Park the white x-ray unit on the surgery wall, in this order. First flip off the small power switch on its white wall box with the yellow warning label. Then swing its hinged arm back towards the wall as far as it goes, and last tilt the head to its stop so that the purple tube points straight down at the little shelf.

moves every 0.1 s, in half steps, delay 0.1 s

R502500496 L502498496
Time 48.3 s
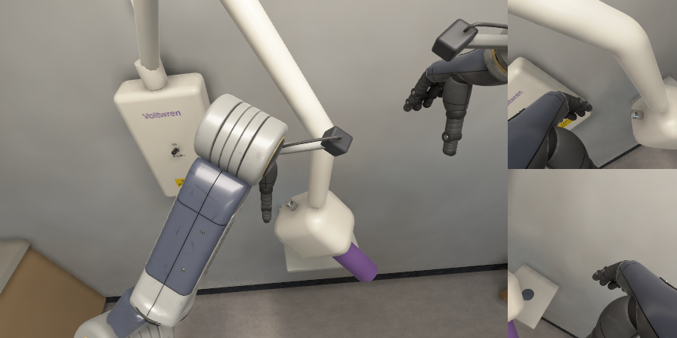C546 R567572335500600500495500600096t515488623i521606624m504606625r487607622l472604602e614578284 L498593324500600500505500400096t515512623i521394624m504394625r487393622l472396602e453595264

R504506502501500503500 L496500500502500501500
R506518507506498507500 L487504505506500500500e486504488
R511538520510494513500 L472512514513500501500e467510469
R516560535514492519500 L453520524522500500500e461530464
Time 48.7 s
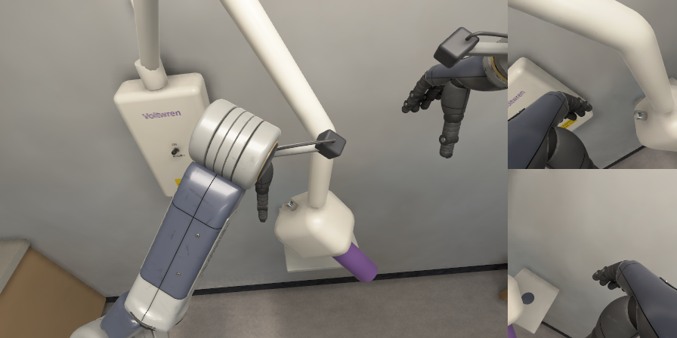C546 R567575337497600503494497600096t515488623i521606624m504606625r487607622l472604602e616581285 L495593325500600503505503400096t515512623i521394624m504394625r487393622l472396602e451595263

R519576543518492525500 L439528531526500500500e461552464
R522584546519492527500 L433530537530500502500e463566463
R525588545519494527500 L430532538532500502500
R525590543519496527500 L428534537532500500500e481588468
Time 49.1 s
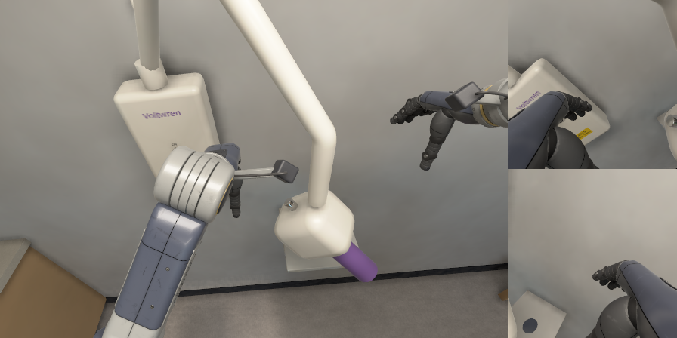C546 R570592347478596515490483598096t515488623i521606624m504606625r487607622l472604602e628603288 L481600334499597523505523403096t515512623i521394624m504394625r487393622l472396602e443605254

R526590541520498526500 L426534536532500500500
R527590539518500525500 L428534537532500502500
R528592538518504525500e521612455 L428534537530500502500
R530594536519506523500e513606447 L429536540530500500500
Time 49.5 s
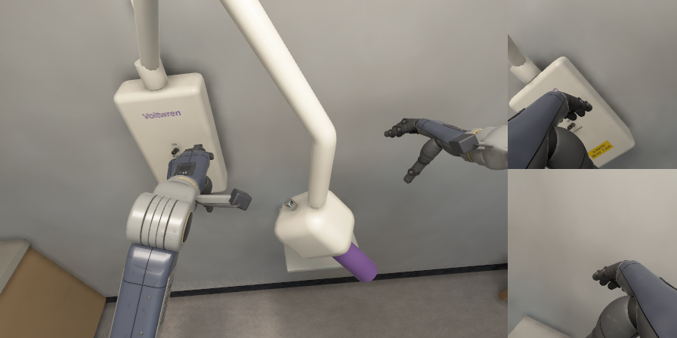C546 R575612358459587527494467594096t515488623i521606624m504606625r487607622l472604602e637630282 L465607344498589546504546411096t515512623i521394624m504394625r487393622l472396602e439624246

R532594533517508522500e502600442 L429536540532500500500
R531594530515512521500e492592440 L429536540532498502500
R529592529516512520500 L434534538530498502500
R530588526516512518500 L440532534528500501500
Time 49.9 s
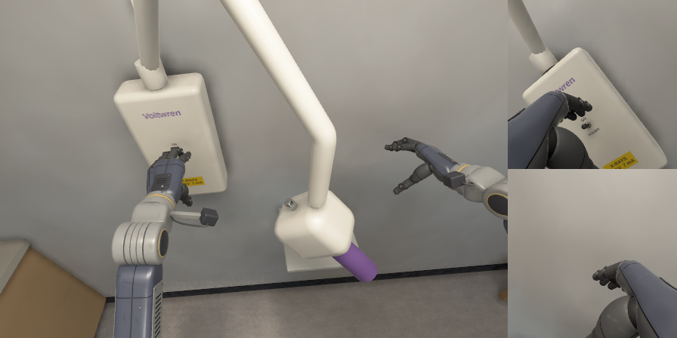C546 R581633366448575541507456589096t515488623i521606624m504606625r487607622l472604602e638652270 L449615354497576565504565424096t515512623i521394624m504394625r487393622l472396602e441639240

R525570519514512514500 L452524526523500501500
R517544511510508508500 L470516516515500500500
R509522504505504504500 L486506507509500499500
hold
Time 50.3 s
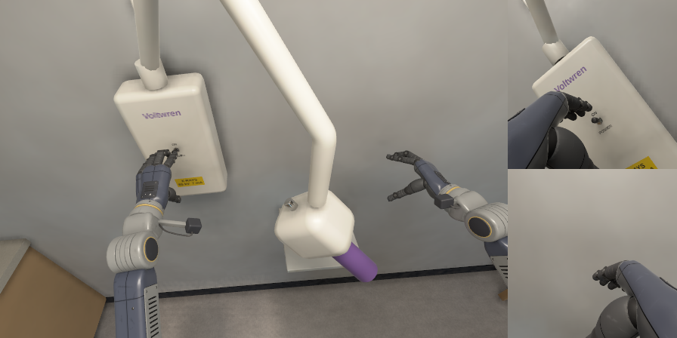C546 R585646371445566551517449585096t515488623i521606624m504606625r487607622l472604602e635664259 L439620360498566575504575434096t515512623i521394624m504394625r487393622l472396602e445646238

R503500497
hold
hold
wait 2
R504498495 L504496495
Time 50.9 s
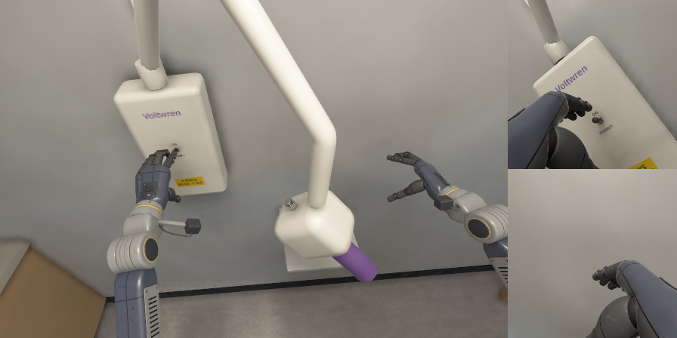C546 R585646371445566551517449584096t515488623i521606624m504606625r487607622l472604602e634665259 L439620360497566576504576435096t515512623i521394624m504394625r487393622l472396602e445647238

hold
hold
hold
L503498499
L502500512
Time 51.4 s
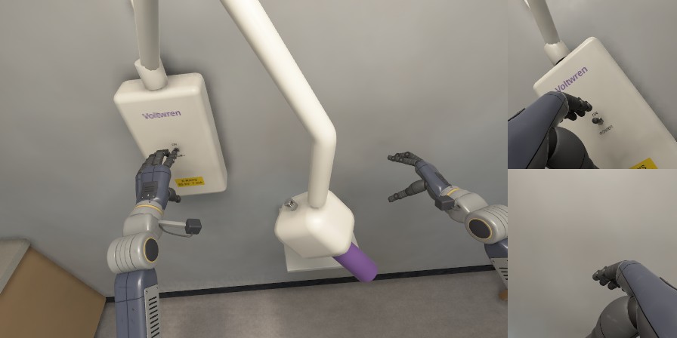C546 R586646371445566551517449584096t515488623i521606624m504606625r487607622l472604602e634665258 L439619360497566576504576435096t515512623i521394624m504394625r487393622l472396602e445647238

L500504526e500482522
R501498498 L501510539
L501514544
L500524530
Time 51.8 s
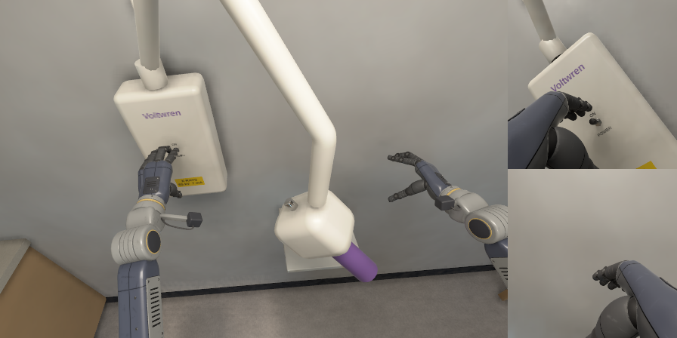C546 R585646371445566551517449584096t515488623i521606624m504606625r487607622l472604602e634665258 L439621365498566575504575434096t515512623i521394624m504394625r487393622l472396602e445644241

L502532512
L502534501
L502530496
L502518496
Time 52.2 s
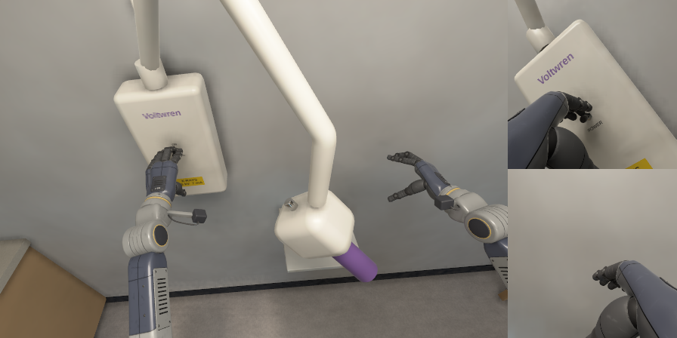C546 R585646371445566551517449584096t515488623i521606624m504606625r487607622l472604602e634665258 L439627370497566575504576435096t515512623i521394624m504393625r487393622l472396602e447645244

hold
hold
hold
L507494479500500496500m500502501
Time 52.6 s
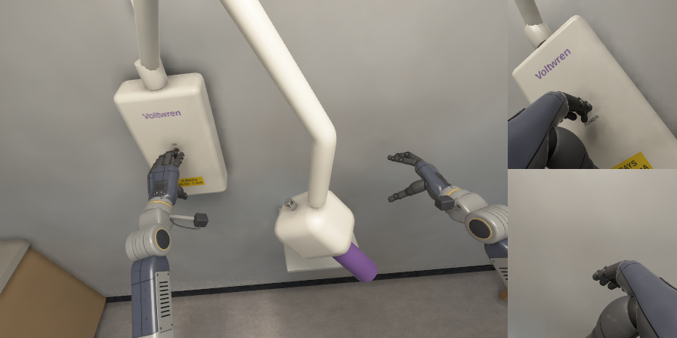C546 R585646371445566551517449584096t515488623i521606624m504606625r487607622l472604602e634665258 L439630370497565576504576435096t515512623i521394624m504392625r487393622l472396602e448647243

L514486456498500488500m500503501
L524478438498500478500m500501500
L534470428500500470500e506530466
L544468430499498465500e509528473
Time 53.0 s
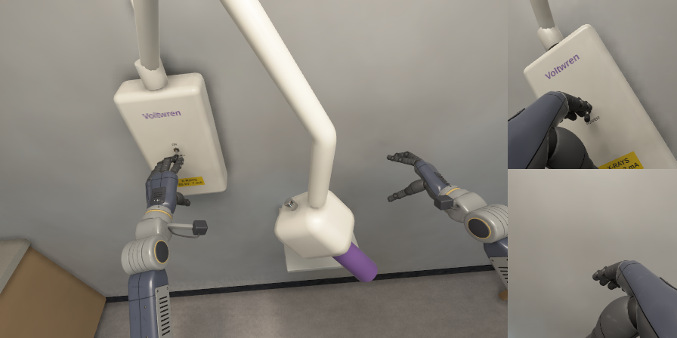C546 R585646371445566551517449584096t515488623i521606624m504606625r487607622l472604602e634665258 L443627361505566575513574434096t515512623i521394624m504394626r487393622l472396602e448651238

L552466437498500464500
L556466443498500462500
L556466448500500463500
L559466451499500465500
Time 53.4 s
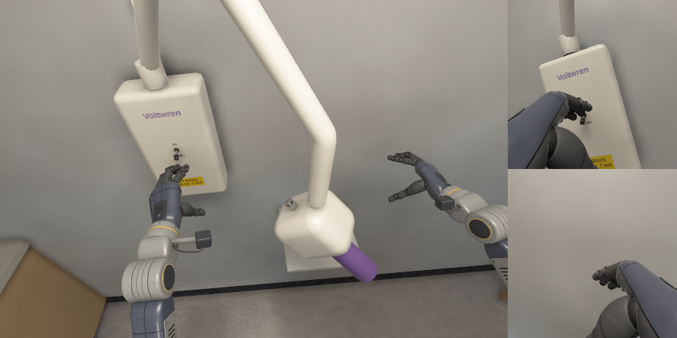C546 R585646371445566551517449584096t515488623i521606624m504606625r487607622l472604602e634665259 L454620347522562575534568435096t515512623i521394624m504394625r487393622l472396602e451658233

L561466452499500465500
L563466453500500463500
L566466456498502462500e513508510
L567466459498502464500e512504514
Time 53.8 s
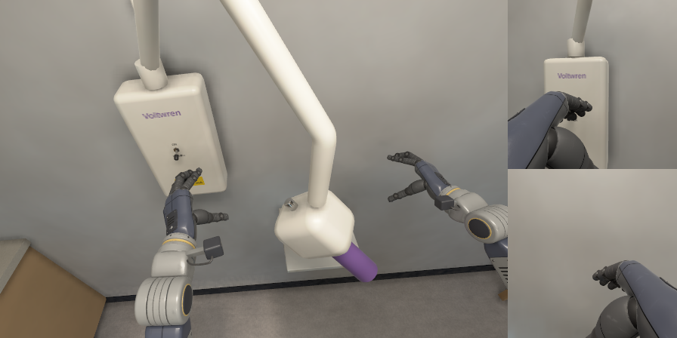C546 R585646371445566551517449584096t515488623i521606624m504606625r487607622l472604602e634665259 L468612337538553576551556435096t515512623i521394624m504394625r487393622l472396602e456662233

L568468461499500465500e516504520
L567468463499500465500e517504522
L569468464500500463500e517500527
L572468467500500463500
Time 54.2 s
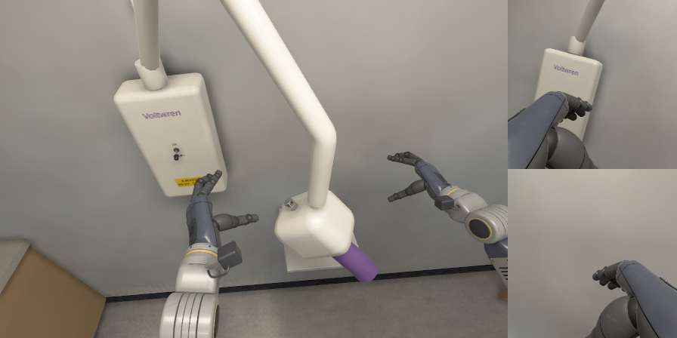C546 R585646371445566551517449584096t515488623i521606624m504606625r487607622l472604602e634665259 L484605329551541575564539434096t515512623i521394624m504394625r487393622l472396602e460664237

R502498496 L573470470499500465500
L575472475499500465500
L578474480498500462500
L579478487498500462500
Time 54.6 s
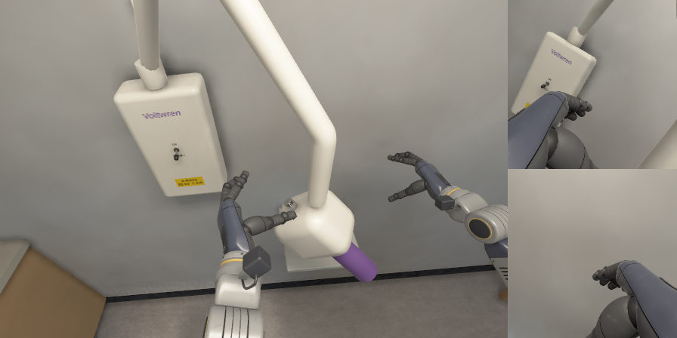C546 R586646371445566551517449584096t515488623i521606624m504606625r487607622l472604602e634665259 L500598323560526576573520435096t515512623i521394624m504394625r487393622l472396602e465663245

L578482496499500467500e535492545
L561490504500500474500e531494530
L540496508501500481500e525502517
L520500504
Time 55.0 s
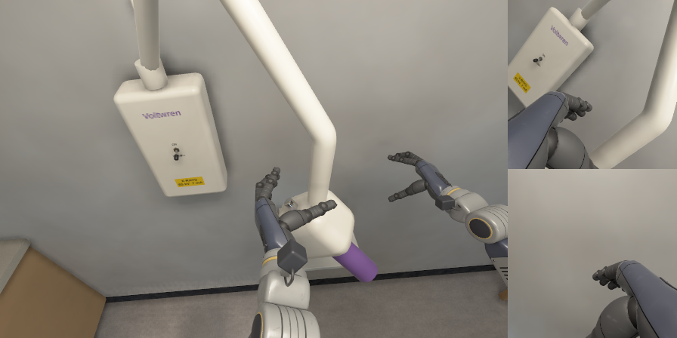C546 R586646371445566551517449584096t515488623i521606624m504606625r487607622l472604602e634665258 L515595324564512576576502435096t515512623i521394624m504394625r487393622l472396602e473661254

hold
hold
hold
hold
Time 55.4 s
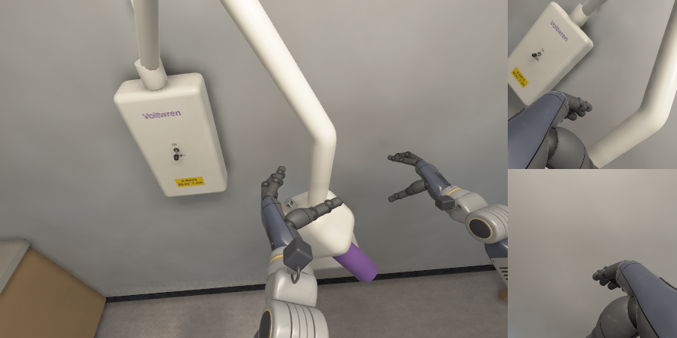C546 R586646371445566551517449584096t515488623i521606624m504606625r487607622l472604602e634665258 L517595324565510576576501435096t515512623i521394624m504394625r487393622l472396602e474661256

hold
hold
L499500497
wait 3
L508500508
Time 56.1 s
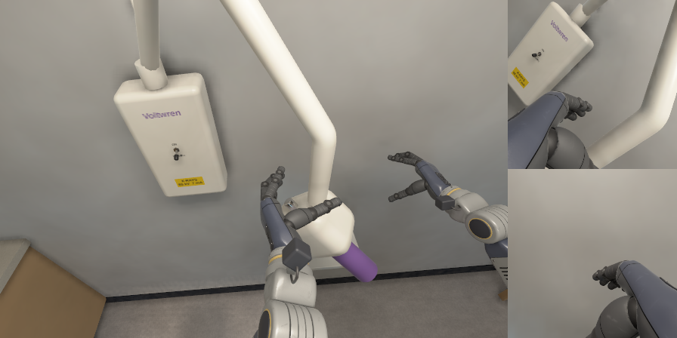C546 R586646371445566551517449584096t515488623i521606624m504606625r487607622l472604602e634665259 L517595324565510576576501435096t515512623i521394624m504394625r487393622l472396602e474661255

L519502521
L538504540
L552506556
L558506563
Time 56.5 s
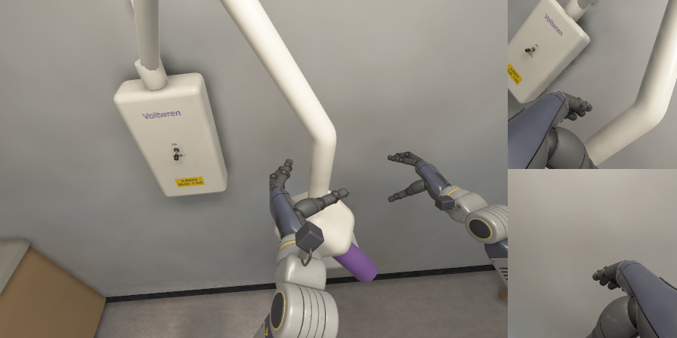C546 R585646371445566551517449584096t515488623i521606624m504606625r487607622l472604602e634665259 L522596331565510575576501435096t515512623i521394624m504394625r487393622l472396602e477661258

L555504560501500498500e526482530
L546504552e522482526
L537502546501498498500e523484523
L534500549503496499500e526482522
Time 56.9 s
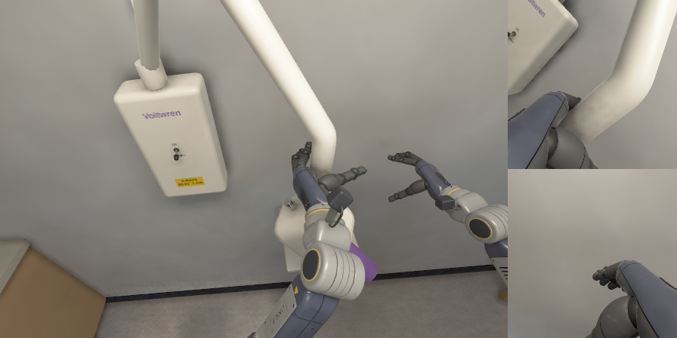C546 R586646371445566551517449584096t515488623i521606624m504606625r487607622l472604602e634665259 L534597345565510575576500435096t515512623i521394624m504394625r487393622l472396602e483657264

L536500554503494499500e529480525
L544502566503492499500e535476530
L546502576503492497500e537472531
R505502504 L544502581503492497500
